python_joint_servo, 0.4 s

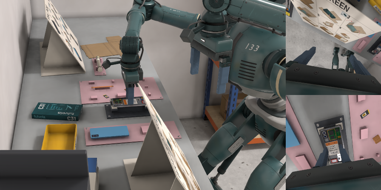R joints 107 41 -108 104 -79 81 -105, 453 -175 837, 0 -1 -100, -27 -96 1, 34. L joints 149 39 -125 80 -50 105 -148, 442 273 1113, 0 0 -100, 0 -100 0, 110. Torso joints 249. Base. Camera 1015 1062 1570, -39 -79 -47, -90 43 2
right.servo_j([1.864, 0.719, -1.883, 1.812, -1.385, 1.422, -1.826])
right.gripper.move(0.034)
left.servo_j([2.594, 0.684, -2.186, 1.394, -0.866, 1.827, -2.583])
left.gripper.move(0.110)
torso.move(0.249)
base.move(0.000, 0.000, 0.000)

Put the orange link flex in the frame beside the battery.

right.servo_j([1.873, 0.829, -1.883, 1.799, -1.395, 1.455, -1.942])
right.gripper.move(0.016)
